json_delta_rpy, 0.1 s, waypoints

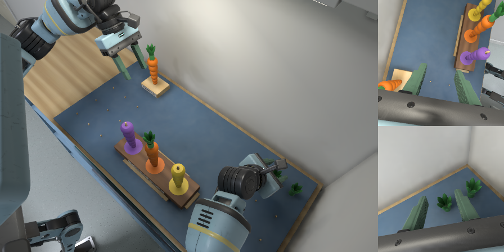R 831 -210 88, 81 2 -58, 2 -100 -1, 50. L 573 201 244, 16 -44 -88, -93 -36 1, 52. Base. Camera 449 -342 774, 27 47 -84, 88 -47 3

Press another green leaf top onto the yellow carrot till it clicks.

{"right": {"position": {"x": 2.3, "y": -1.9, "z": -4.3}, "rotation": {"roll": 0.0, "pitch": -0.3, "yaw": -0.1}}, "left": {"position": {"x": 0.1, "y": 0.0, "z": 0.1}, "rotation": {"roll": -0.2, "pitch": -0.2, "yaw": -0.4}}, "base": {"forward": 0.3, "left": 0.5, "turn_left": 0.0}}
